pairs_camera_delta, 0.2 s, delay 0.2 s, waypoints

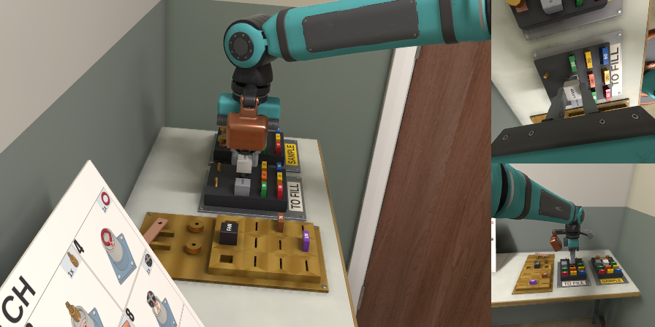R -1 -10 976, -7 89 46, 100 8 0, 27. Camera 521, 7 -88 -46

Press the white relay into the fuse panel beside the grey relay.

position x=+0 y=+4 z=+1 rotation rx=+0.1 ry=+0.5 rz=+0.1 grip=-27
